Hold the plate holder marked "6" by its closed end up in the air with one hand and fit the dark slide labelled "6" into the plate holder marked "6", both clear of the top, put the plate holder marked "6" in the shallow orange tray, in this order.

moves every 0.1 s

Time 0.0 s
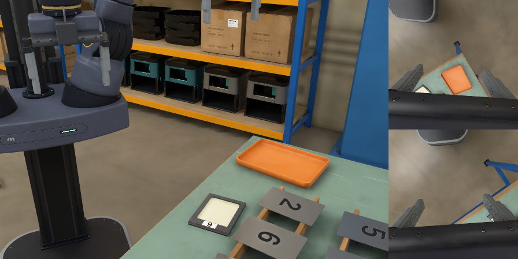C526 R444562417500600500593500536110e374488450 L521542476500600500593500536110e464481530

R499499501500500500472 L499499501500500500476
R502501499499499499500 L498500499
R506503496498498498500 L498503496500501500500
R515507490496497496500 L498507490500503500500
R524511484493495495500 L497511484500505500500
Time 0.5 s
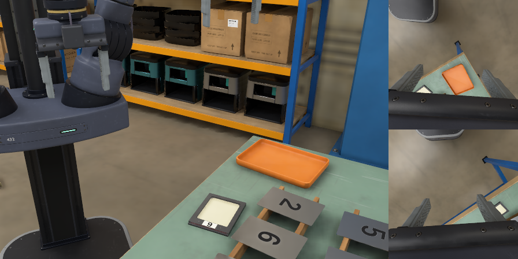C526 R449564414503600496592498539082e376489449 L520544473500600500594500534110e465481529

R534516479490493493500 L497514478500507500500
R540518476489491491500 L496518475500508499500
R543519474488490490500 L496519473499509499500
R545520473487490489500 L495520472499509500500
R545519474487491489500 L496519472500508500500
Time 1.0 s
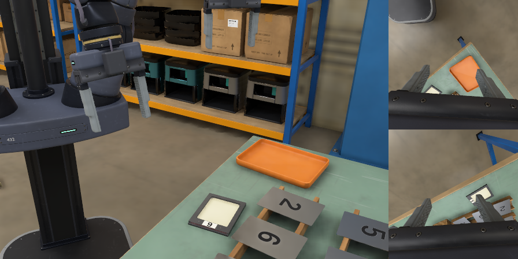C526 R470574401521595478584494554082e388496445 L519554459500600500598500520086e471483522

R544518474487491490500 L496519472500508500500
R545518474487490490500 L496519472500509500500
R546519474487490489500 L496520472499509500500
R544518474488490489500 L496519472499508500500
R544518475488490489500 L495519473500508500500
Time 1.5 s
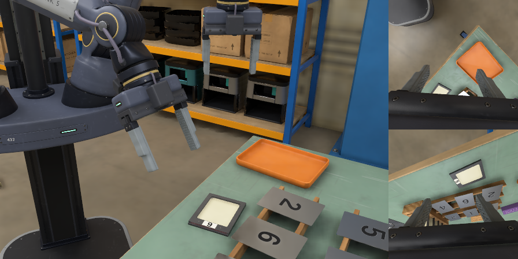C526 R494584387541584464572494569082e401510441 L518565444500600500600500505086e478486511

R545518474487490489500 L496519472500509499500
R545518474487491490500 L496519472500509499500
R542516476488491490500 L496518474499508500500
R537514480489492491500 L496516477499507500500
R528510484491494493500 L497512482499505500500
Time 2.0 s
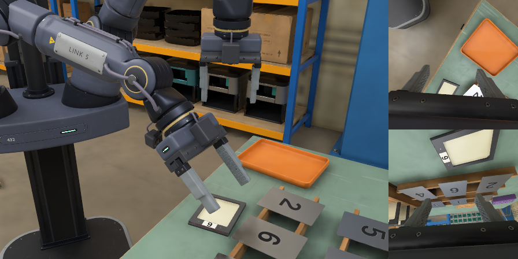C526 R516594375559568457560499580082e412532436 L517575431500600500600500490086e483491499

R518506490494496495500 L497507489500503500500
R509502494 L498504495
R503500498499499498500 L499500498500501499500
L499499500
hold
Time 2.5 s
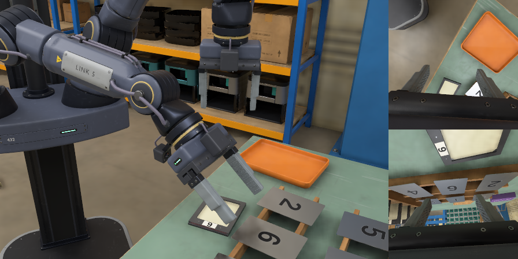C526 R519595373563565456557500582082e414541434 L516576428500600500599500488086e484492496

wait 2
R498498501
R497498502 L498498501
hold
R498498501 L498498501
hold
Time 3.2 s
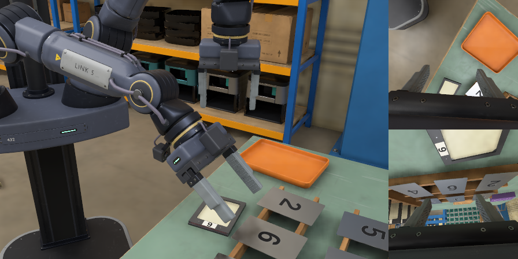C526 R519595373563564456557500582082e414540434 L516576429500600500599500488086e484492496

hold
R498503500
R498508500
R499515499
R499518499
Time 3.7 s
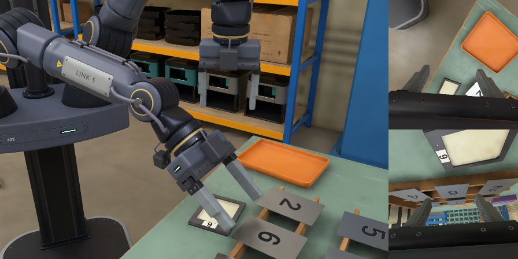C526 R519599372563565456557500582082e414543434 L516576429500600500599500488086e484492496

R499517499
R498513500
R498510501
R498505501
R499502501
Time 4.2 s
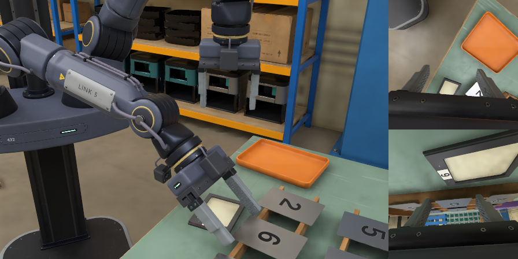C526 R519605372563564456557500582082e415547434 L516576429500600500599500488086e484492496

hold
hold
R498498501500500500460
R498498501500500500460
R498499501500500500460
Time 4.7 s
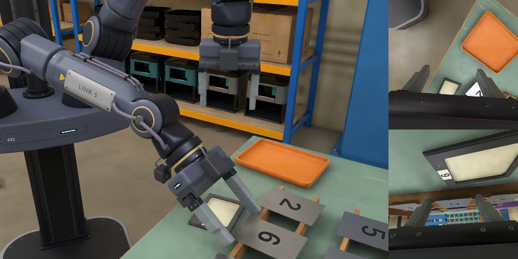C526 R519605372563565456557500582079e415547434 L516576429500600500599500488086e484492496

hold
R499499501499500500460
R499499501499500500490
R499499501500500499490
R498499501500500499490
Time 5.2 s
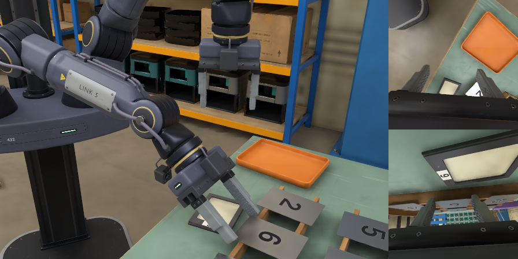C526 R519605372563564456557500582067e415547434 L516576429500600500599500488086e484492496

R498499501500500500500
hold
hold
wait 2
R498495501
R498491501
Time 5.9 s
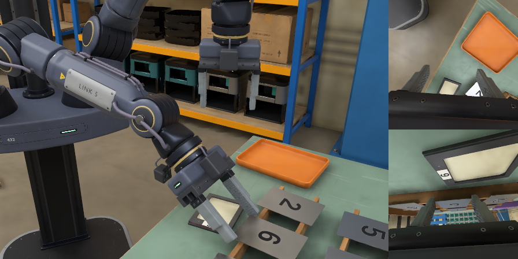C526 R519605372563564456557500582067e415547434 L516576429500600500599500488086e484492496

R495485501500498500500
R491482501500496500500
R485480500500493500500
R478481502500489500500
R471484502501485500500
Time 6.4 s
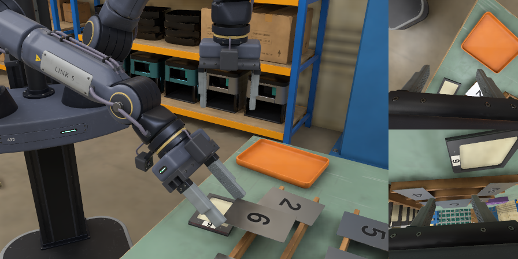C526 R513596373567564464547500588067e408535429 L516576429500600500599500488086e484492496

R468487504501482500500
R466488503500481500500 L498502497500501500500
R466489504500481500500 L498506491500503500500
R465489504501481500500 L498512483500505500500
R464489503501481499500 L497517476500507500500
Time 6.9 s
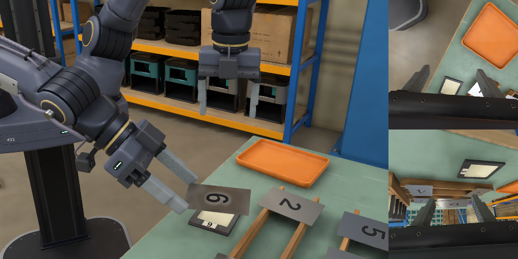C526 R496591374575565488516500599067e384530412 L516580423500600500599500483086e485494492

R464489503500481499500 L496522469500509500500
R464488503500481500500 L495525464499511500500
R464489504501481500500 L495527462499511500500
R464489504501481500500 L496526462500511499500
R467490503500483500500 L496523466500510499500
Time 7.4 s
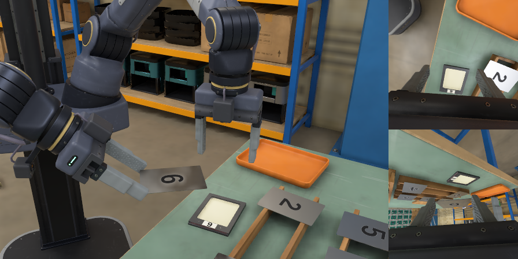C526 R478585376576564513483500599067e365534402 L514593405500600501594500465086e489506476

R471491502500485500500 L496520471499509500500
R479494503501489500500 L497514480499506500500
R485497502501493500500 L498509487499504500500
L499503494
R497499501500499500500
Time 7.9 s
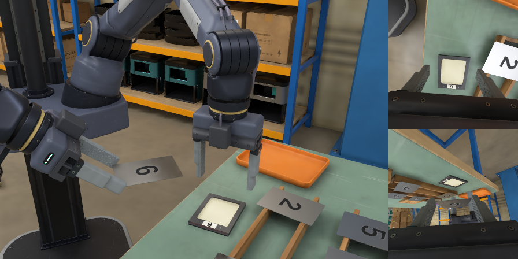C526 R470583376573564523470500595067e359536401 L513599396500600500590500457086e490514467

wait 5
R500499501
hold
hold
hold
L499504501
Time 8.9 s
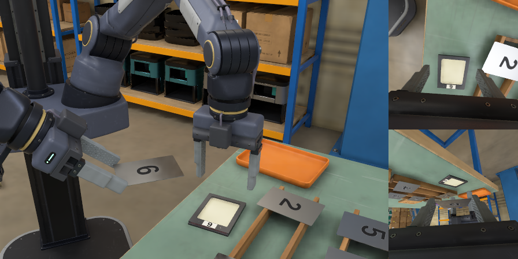C526 R470583377573564524469500595067e359536401 L513599396500600500590500457086e490514467

L499510501
L500517502
L500522502
L500522502
L499518501
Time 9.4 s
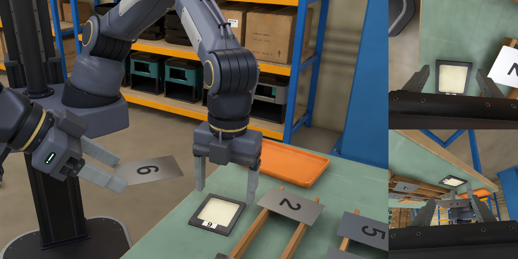C526 R470583376573564524469500595067e359536401 L514608397500600500590500457086e491517466

L499511501
L499507501
hold
hold
hold
L499499500500500500460
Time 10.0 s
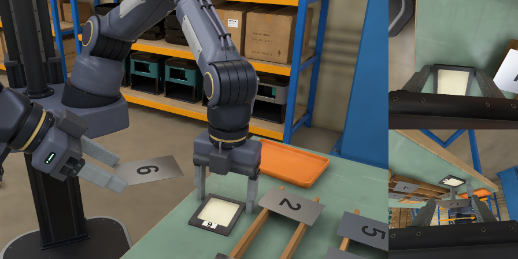C526 R470583377573564524469500595067e359536401 L514611397500600500590500457086e491519465

L499499500500500500460
L499499501500500500460
hold
hold
L499499500500500499460
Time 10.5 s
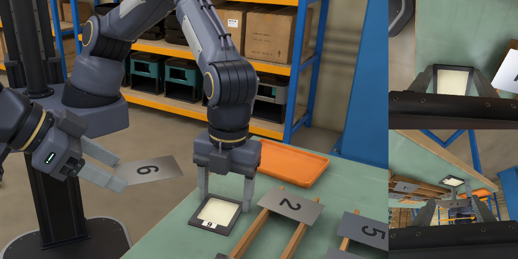C526 R470583377573564524469500595067e359536401 L514611397500600500591500457074e491519465

L499499500500500499490
L499499501500500500490
L500499501500500500490
hold
hold
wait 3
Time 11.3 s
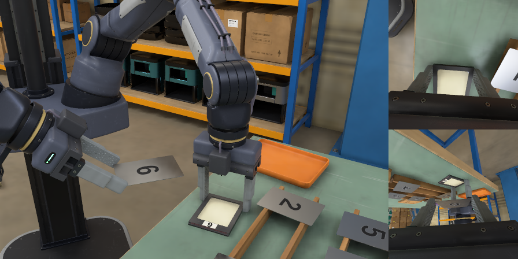C526 R470583377573564524469500595067e359536401 L514611397500600500590500457074e491519465

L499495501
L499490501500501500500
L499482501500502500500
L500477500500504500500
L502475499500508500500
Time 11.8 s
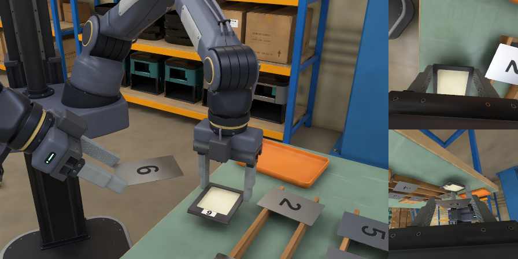C526 R470583377573564524469500595067e359536401 L514604397500600500589500453074e491517466

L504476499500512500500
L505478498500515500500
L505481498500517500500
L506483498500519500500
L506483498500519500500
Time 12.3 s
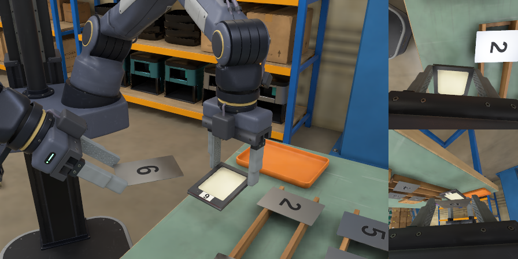C526 R470583376573564524469500595067e359536401 L517594395500600500571500430074e491516467

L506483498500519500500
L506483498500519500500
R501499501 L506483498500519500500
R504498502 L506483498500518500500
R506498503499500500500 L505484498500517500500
